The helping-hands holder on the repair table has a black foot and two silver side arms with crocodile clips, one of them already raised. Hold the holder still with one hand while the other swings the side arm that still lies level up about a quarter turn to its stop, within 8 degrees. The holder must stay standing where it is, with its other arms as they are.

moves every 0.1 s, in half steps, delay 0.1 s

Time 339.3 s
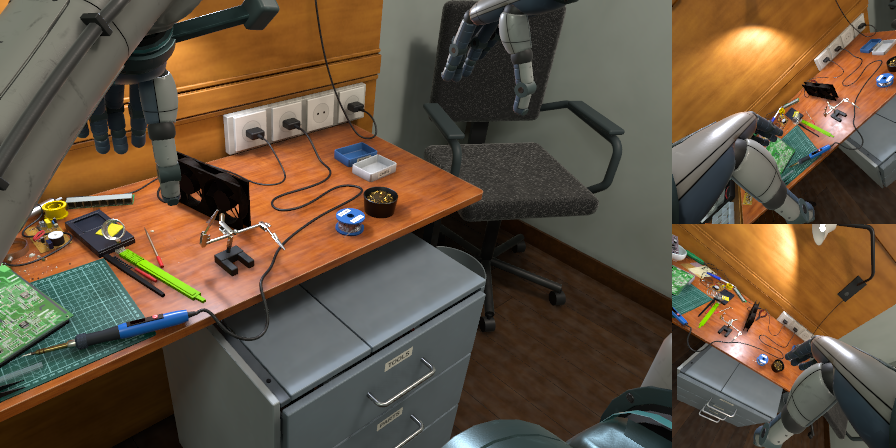C533 R547552405500600500444500583093t515490622i521603619m504605623r487605619l472601598e640505346 L462558361500600500554500416093t515510622i521397619m504395623r487394619l472398598e456554266

hold
Rt507504501i500503499m500501500
Rt534523501i501509496m500510498r500504498
Rt556553489i503523487m500522492r498514493l497504497
Rt553579469i505530479m500532485r497523486l494509493
Rt517588454i504527478m501530481r496529478l491515487
Rt487569459m501520485r497521483l491515485
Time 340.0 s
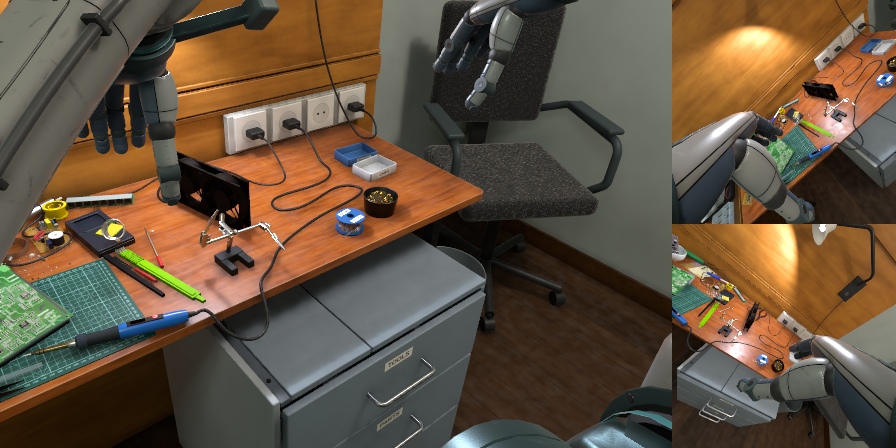C533 R547552405500600500444500583066t577550606i525629604m504631613r485623610l468608594e640505346 L462558361500600500554500416093t515510622i521397619m504395623r487394619l472398598e456554266

Rt479538477
Rm500506494r499506493
Rt492504499i501501499m500504496r499503496
Rm500504496 Lt507496501i500497499m500499500
Lt534477501i501491496m500490498r500496499
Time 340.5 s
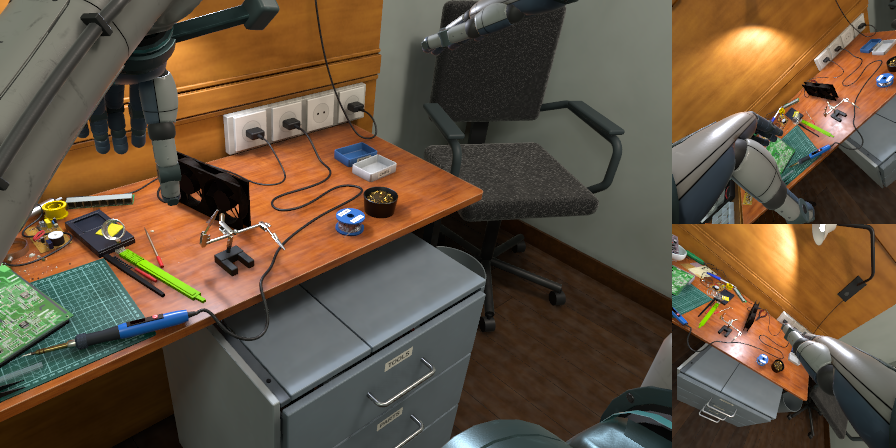C533 R547552405500600500444500583026t558603574i526640593m505647599r483641594l460620581e640505346 L462558361500600500554500416093t515510622i521397619m504395623r487394619l472398598e456554266

Lt556447489i503477487m500481494r498486493l497496497
Lt553421469i505470479m500465482r497476485l494491493
Lt517412454i504473478m500469481r496470477l491485487
Lt487431460r497478480l491485485
Lt479463477i501497497m501491492r498492493l495494493
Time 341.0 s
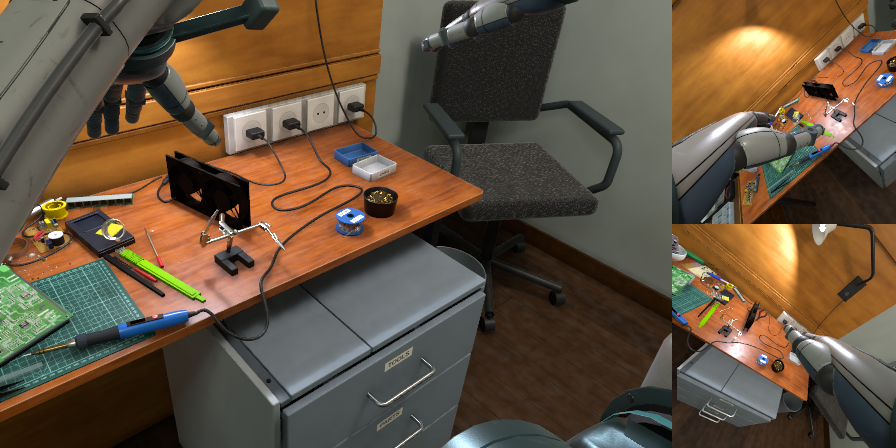C533 R547552405500600500444500583026t556604574i527640593m505650597r482641593l460620581e640505346 L462558361500600500554500416056t579435597i526366600m504363609r485371606l466390592e456554266

Lt487488494i501502502r499498498l498498498
Lt494503507i501510509m500517512r500507507l500502502
Lt491511514i502518515m500572521r503551522l502521515
Lt483517517i502522516m501608488r507597503l511562515
Lt477516512i502516511m501595460r508599473l517581491
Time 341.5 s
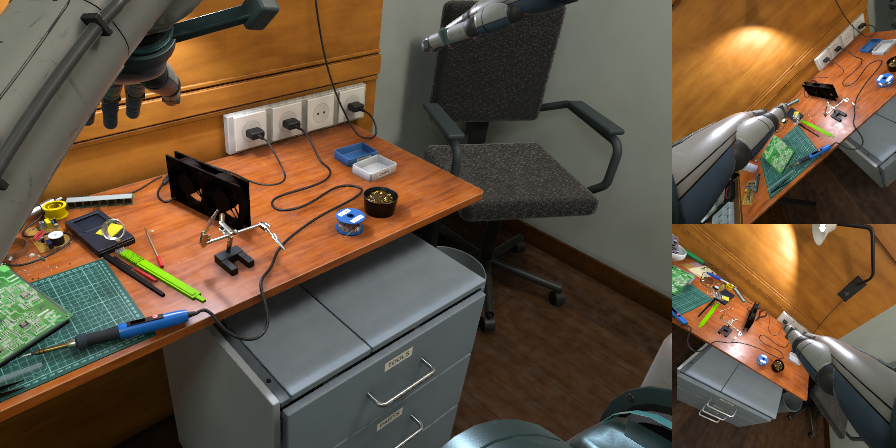C533 R547552405500600500444500583026t556604574i527640593m505650597r482641593l460620581e640505346 L462558361500600500554500416015t556403582i527370603m504376616r483373607l462386588e456554266

Lt482512506r507564456l516567469
Lt490507502i500506503r504523462l512532468
Lm500503491l507508479
Lt500503502m500501496r500501493l502501493
R496514500501498502500 L500510506t500502500r500501497l501500495
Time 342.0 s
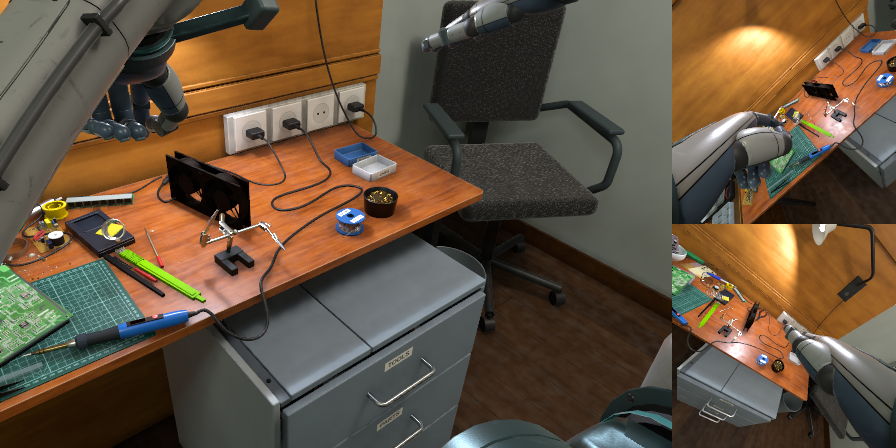C533 R547552405500600500444500583026t556604574i527640593m505650597r482641593l460620581e640505346 L462558361500600500554500416000t533420594i529389615m505471577r492473573l481471570e456554266

R487536499503498503500 L502526516500502500500r500501498l501500497
R475564501506496504500 L505546530497504499500
R465588503507494506500 L506564543497504499500
R460602503507492508500 L506574549500506500500
R460606503509492507500 L509576550500506500500
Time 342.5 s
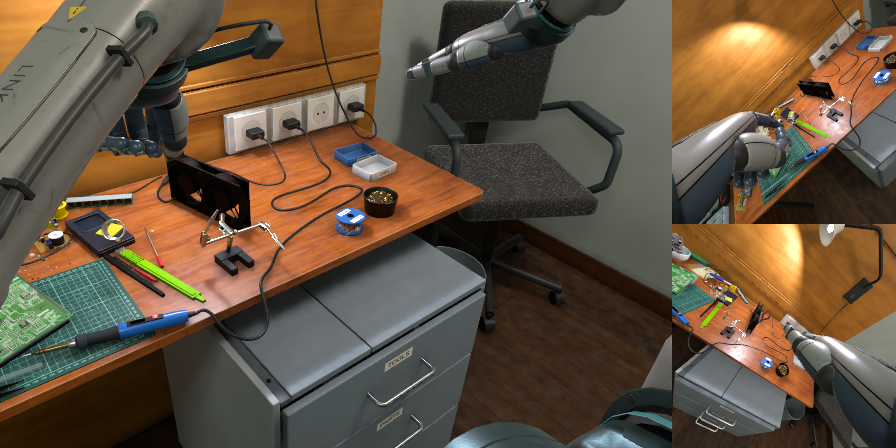C533 R542565405497600504442495581026t556604574i527640592m505650597r482641593l460620581e638507349 L462567367501600498553498415000t533422594i529390616m505471574r492474569l481471565e456553268

R460604501510492509500e456512519 L508574548499506498500
R458604501510492509500e447514518 L507574546499506498500
R458606501510492509500e443524524 L508576548500506500500
R458606503510492509500e446538532 L508578548500506500500
R458606503510492509500e455556543 L508578548499504498500
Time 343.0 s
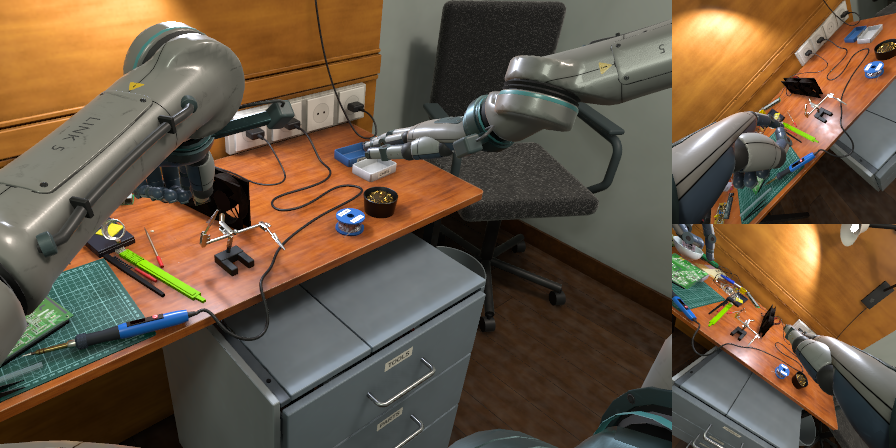C533 R530593406489599511436484576026t556604574i527640592m505650597r482641593l460620581e626512356 L465588380501600497548496412000t533422594i529390616m505471574r492474569l481471565e456550275

R458606501510492509500e462574551 L508576548499504498500
R456604502510492509500e467590554 L508576548500506500500
R455604505510494509500e472600550 L507578546500506500500
R455602507510494509500 L507578545500506500500
R457602506510492509500 L507576545502506499500
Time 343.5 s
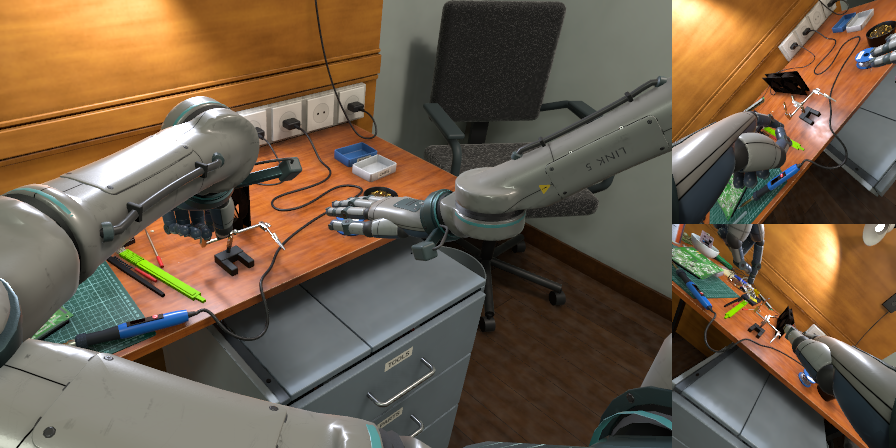C533 R517624406480596518432473569026t556604574i527640592m505650597r482641593l460620581e613537370 L467611394502600494543494410000t533422594i529390616m505471574r492474569l481471565e458547291

R461594504508492510500 L505570541501504497500
R465582503507494508500 L506562536499504498500
R472562505507496506500 L505546528e509514535
R480542504506498504500 L503530518
R490522502 L501516508502502499500
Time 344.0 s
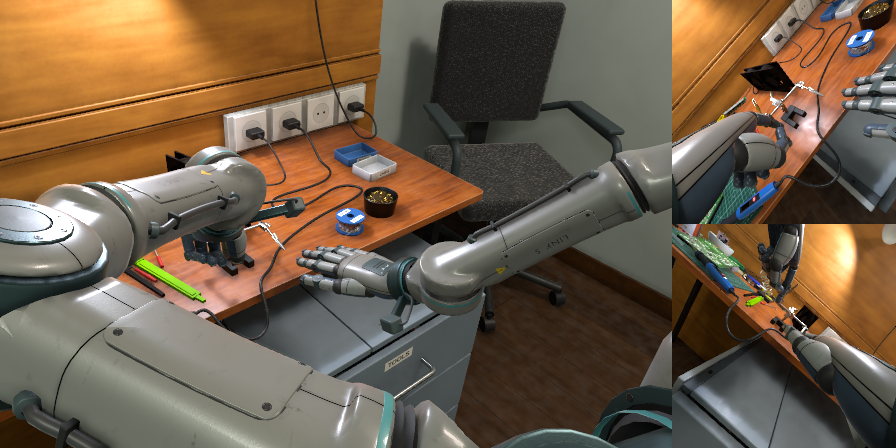C533 R508646407474594522430466563026t556604574i527640592m505650597r482641593l460620581e607558372 L468627403503600493539492408000t533422594i529390616m505471574r492474569l481471565e461549302

R496508501503500503500 L501506504
R499502503
hold
hold
L499502503
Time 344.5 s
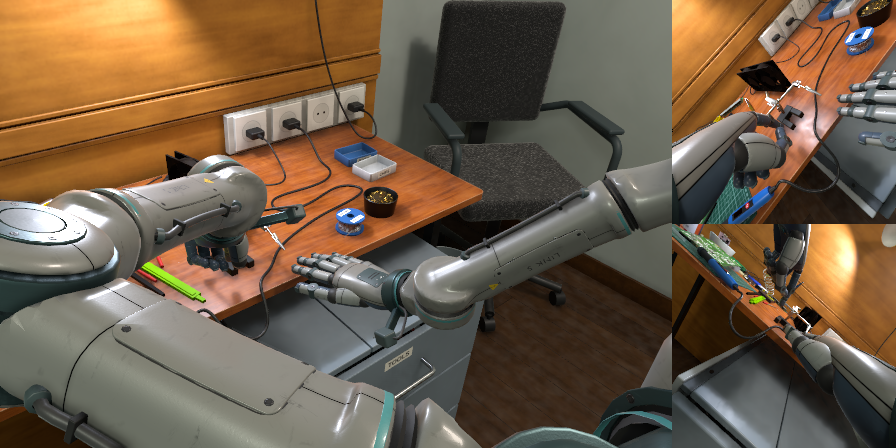C533 R507648407472593524431463562026t556604574i527640592m505650597r482641593l460620581e607560372 L469628404503600494538493408000t533422594i529390616m505471574r492474569l481471565e461550303

R496504501 L499504513
R491508504 L497510525
R485510506 L495520530
R481508512 L496526527
R479508517 L496526519
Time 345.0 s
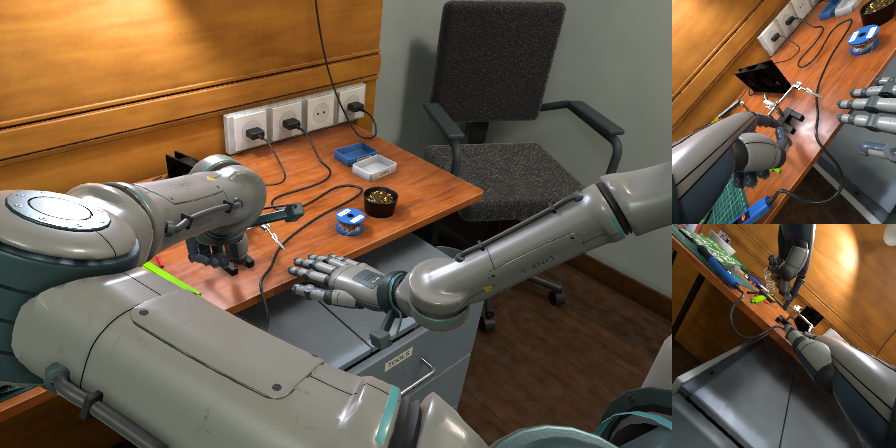C533 R505649408472593524431463562026t556604574i527640592m505650597r482641593l460620581e605562372 L468631408503600494538493408000t533422594i529390616m505471574r492474569l481471565e463550308

R479506519 L497522510
R480504521500500500500 L499518503
R482502520 L502514499
R486500518 L501514497
R487498516e490514495 L500516496
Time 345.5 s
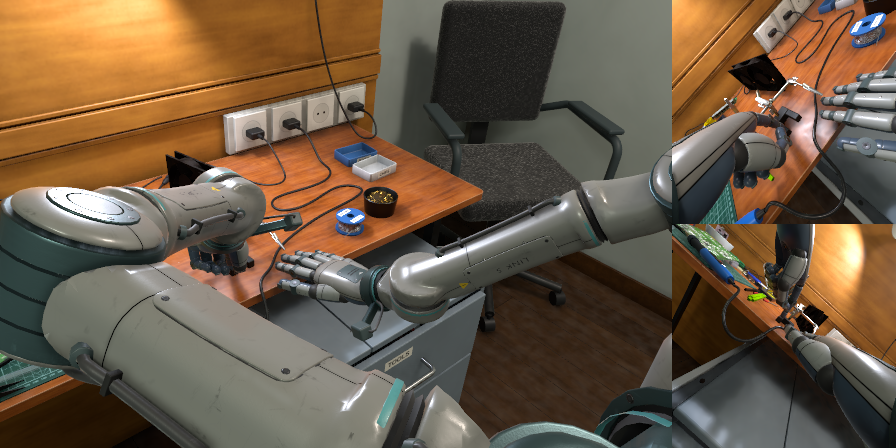C533 R499651413472593523430464562026t556604574i527640592m505650597r482641593l460620581e599565370 L467636411503600494538493408000t533422594i529390615m505471574r492474569l481471565e465552311

R490500513 L500518496
R493502509 L501522497
Le501510502
Li501503501
hold
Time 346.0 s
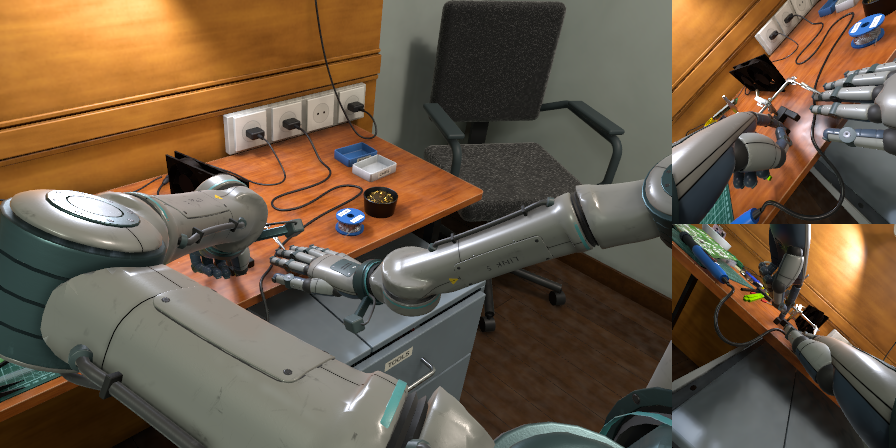C533 R497650415472593524431464562026t556604574i527640592m505650597r482641593l460620581e597567369 L468637411502600497539496408000t533422594i528388615m505471574r492474569l481471565e464553311

Li501504502
hold
hold
R497506503 Li501505502
R498506505
Li502505502
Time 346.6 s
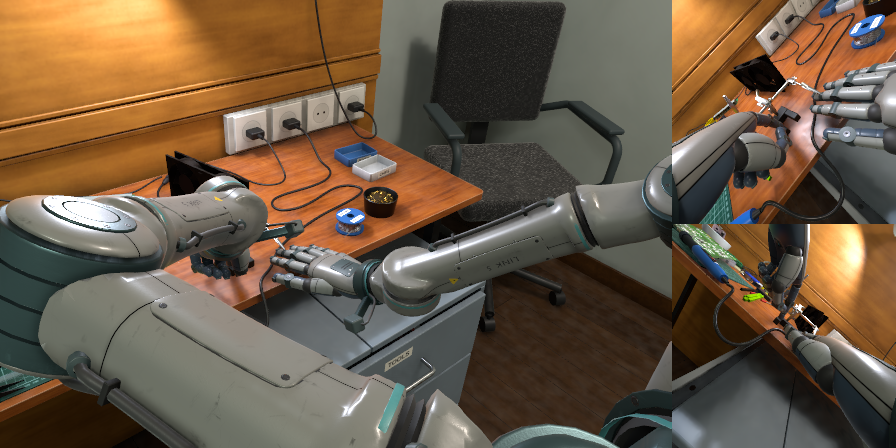C533 R497650416472593524431463562026t556604574i527640592m505650597r482641593l460620581e597568369 L468637411502600497539497408000t533422594i528388615m505471574r492474569l481471565e464553311

hold
L499518496491500499500i502505503
Li501506503
R497502503
R497498503
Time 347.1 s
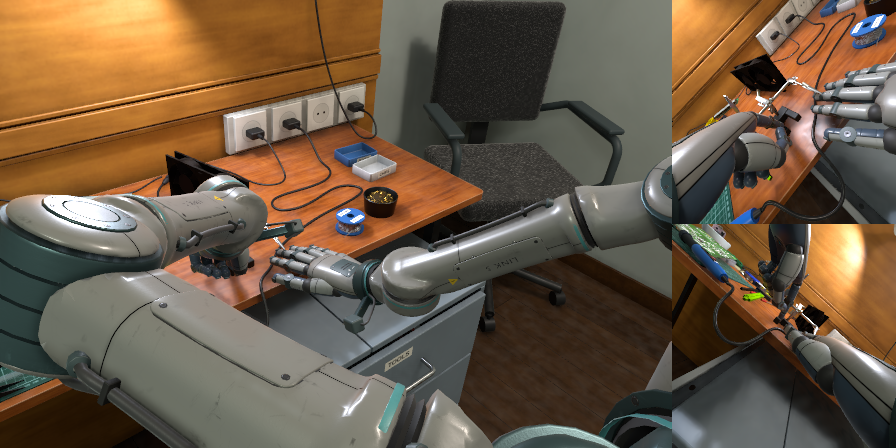C533 R497650416472593524431463562026t556604574i527640592m505650597r482641593l460620581e597568368 L467637411502600497539497408000t533422594i529389616m505471574r492474569l481471565e464553311

R498490501 Li501505502
R499482498500500500500 Li501504502
R499478498501500502500
R498474501 Li501505502
R497474503501500502500 L501520497
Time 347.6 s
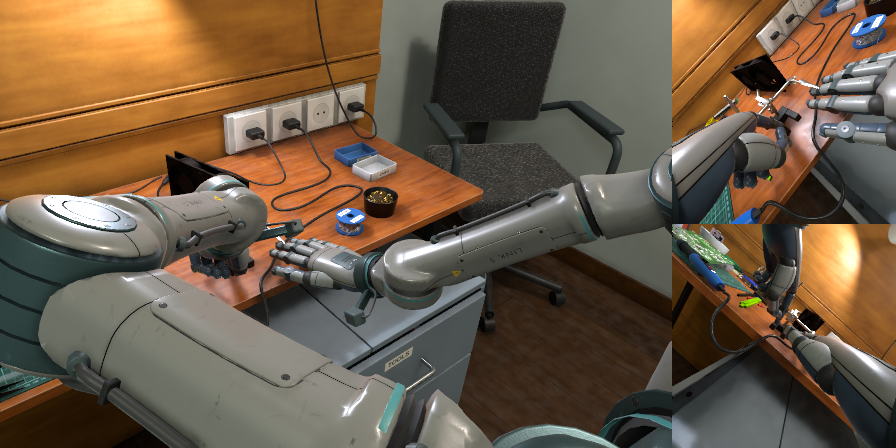C533 R497646415471593524431462562026t556604574i527640592m504649597r482641593l460620581e598564369 L467637411502600497539497408000t533422594i529389616m505471574r492474569l481471565e464553311

R496474506 Li500507502
R493474509501500502500m500501499 Li501504501
R492474512
R490476513503500501500 Li500506501
R489478515503500501500m500502498
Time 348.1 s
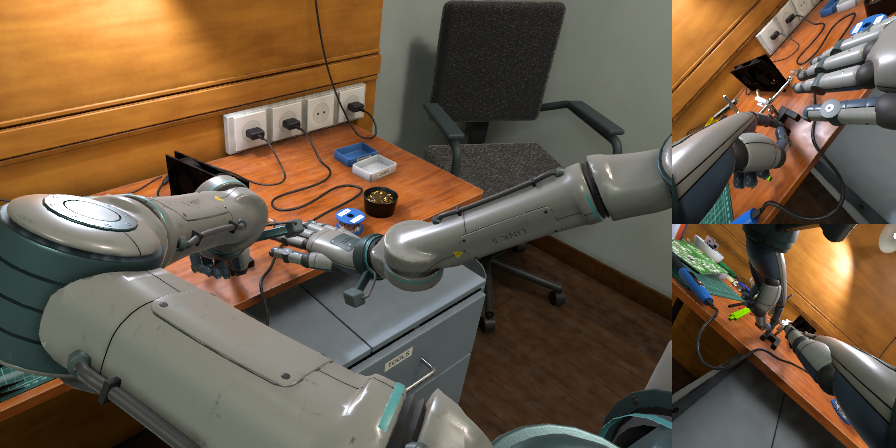C533 R496638417470592525432461562026t556604574i527640592m504649598r482641593l460620581e599559369 L467637411502600497539497408000t533422594i529389615m505471574r492474569l481471565e464553311

R487482516 Li500507502
R487486516501500502500 Li500509503
R487488516m500501498 Li500508503
R491492514
R492496512
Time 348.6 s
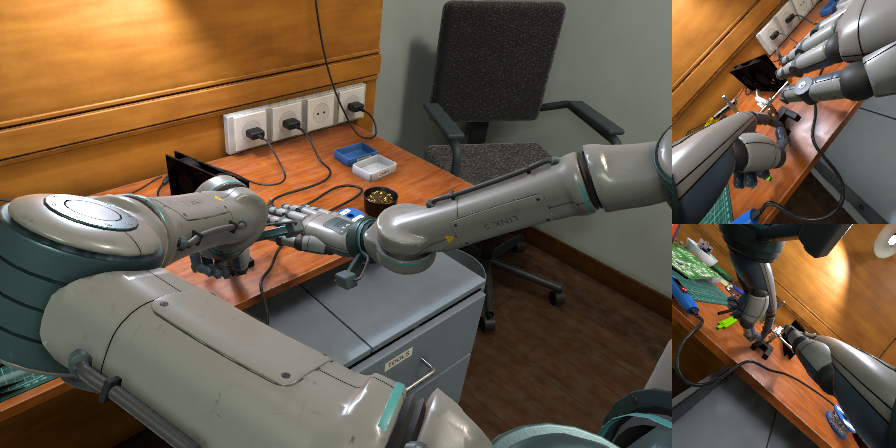C533 R493633420469591526432459561027t556604574i527640592m504650596r482641593l460620581e596557368 L468637411502600497539496408000t533422594i529389614m505471574r492474569l481471565e464553311

R493498509 Li500508504
hold
Rm500500499 Li500510504
Li500509504
Rm500501498
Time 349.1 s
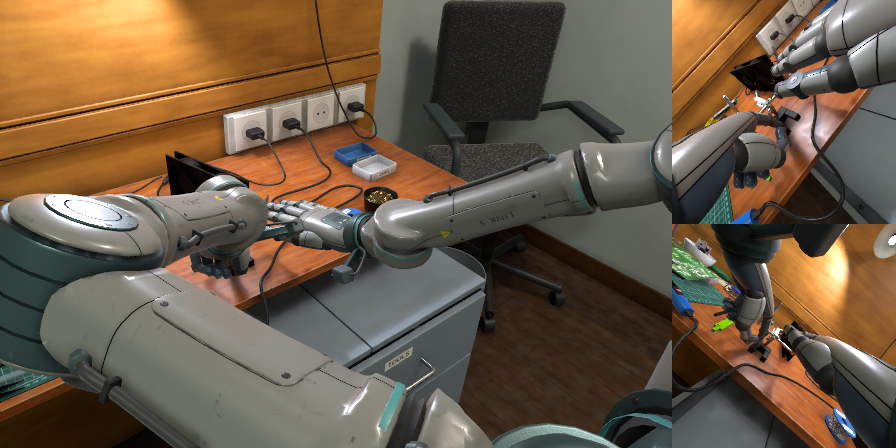C533 R492632422469591527432459561026t556604574i527640592m504650597r482641593l460620581e595557367 L468637411502600497539496408000t533422594i529389615m505471574r492474569l481471565e464553311

Rm500500499 Li500509504
R502502499m501499500
R508502493
R519500484m500500501 L500514494
R531496475e543484517 L500504494
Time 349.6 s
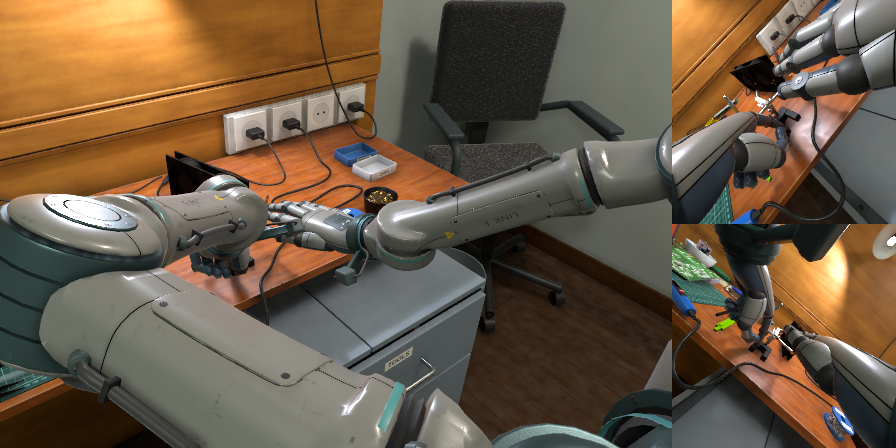C533 R494632420469591527432459561026t556604574i527640592m505649596r482641593l460620581e596556368 L468637411502600497539497408000t533422594i529389616m505471574r492474569l481471565e464553311

R540490470e548478518 L503488490
R543486468 L506466483
R547482467 L509444473i499507502
R548478468 L512432465i500496498
R547476473 L516432457i500493497e482484449
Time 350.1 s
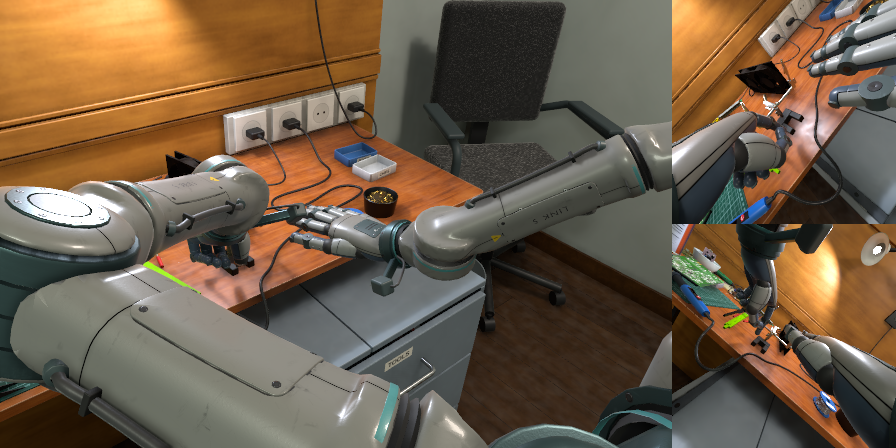C533 R505628412469591527432459561026t556604574i527640592m504650597r482641593l460620581e609550372 L469628406503600494539494408000t533422594i529399619m505471574r492474569l481471565e463549307

R548476475 L516436453i500492497e483488445
R545476478 L517440450i500495498e485490444
R542476481 L518442452e486498448
R533480485 L516452457e490500457
R520488492 L512468470
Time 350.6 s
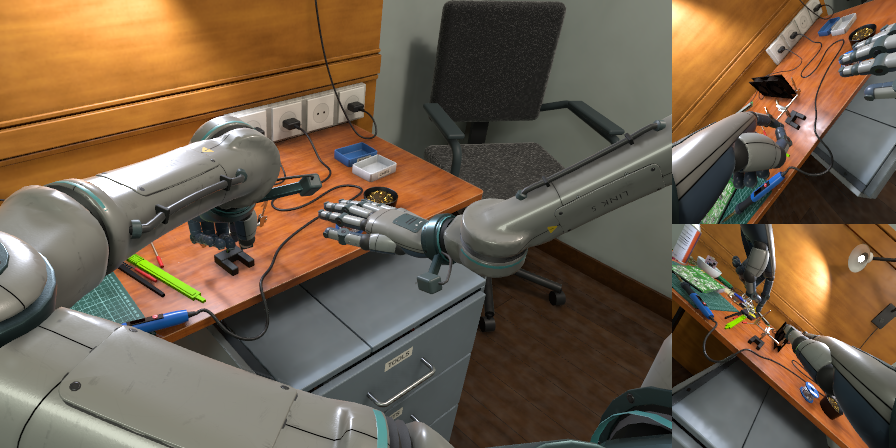C533 R517621406468591527432459561026t556604574i527640592m504650597r482641593l460620581e621541372 L474611394503600494539494408000t533422594i529390615m505471574r492474569l481471565e458547292

R512496498 L506482483
hold
hold
L500500500
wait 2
R500498500
R499498498
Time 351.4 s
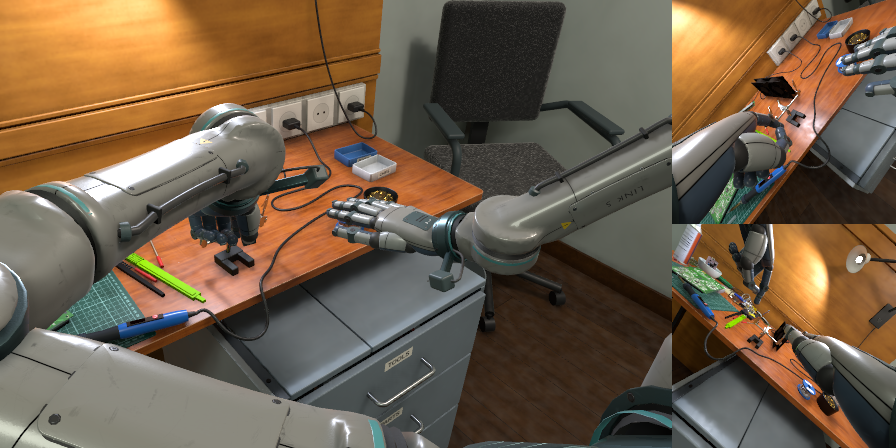C533 R519620405469591527432459561026t556604574i527640592m504650597r482641593l460620581e624539372 L475608391503600493538493408000t533422594i529390615m505471574r492474569l481471565e457546288

R501498497
hold
hold
hold
hold
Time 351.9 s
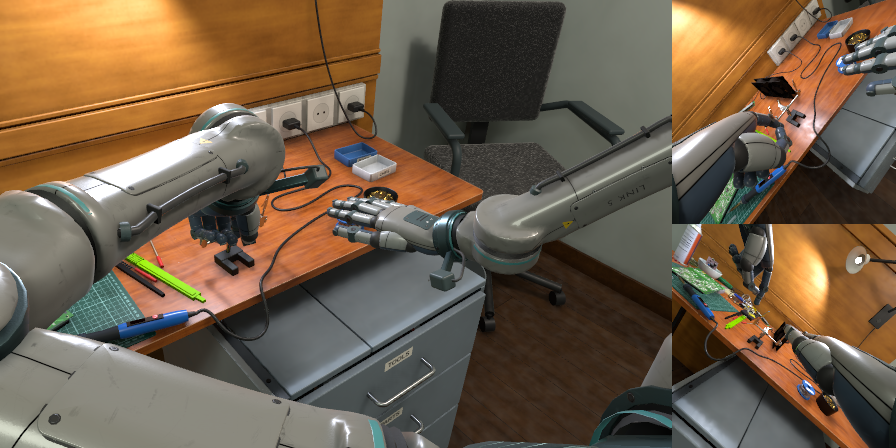C533 R519620405469591527432459561026t556604574i527640592m504650597r482641593l460620581e624538371 L475608391503600493539493408000t533422594i529390615m505471574r492474569l481471565e457546288

hold
hold
hold
hold
hold
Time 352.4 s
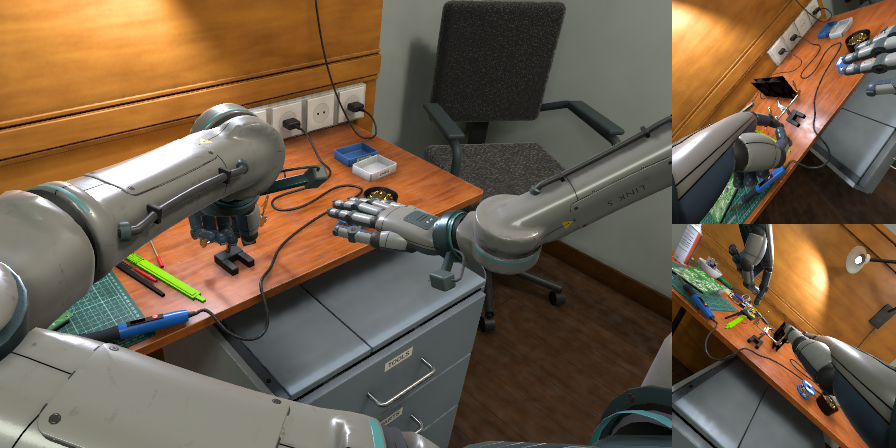C533 R519620405469591527432459561026t556604574i527640592m504650597r482641593l460620581e624538372 L475608391503600493539493408000t533422594i529390615m505471574r492474569l481471565e457546288

done
